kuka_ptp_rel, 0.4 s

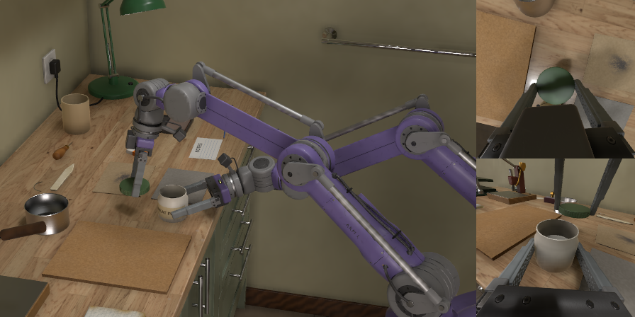R joints -33 51 117 72 40 96, 562 398 29, 28 93 -24, 96 -29 0, 72. L joints 22 50 73 -6 74 44, 624 468 81, 8 19 -98, 90 -44 -1, 70. Torso joints 285. Camera -884 1216 1054, 72 -50 -47, -56 -83 3

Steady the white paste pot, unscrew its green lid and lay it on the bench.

R: PTP_REL {A1 -0.03, A2 -0.17, A3 -0.23, A4 0.01, A5 -0.03, A6 -0.01}
R: GRIP(62.0)
L: PTP_REL {A1 0.93, A2 -1.65, A3 8.77, A4 2.53, A5 -1.74, A6 -14.56}
L: GRIP(60.8)
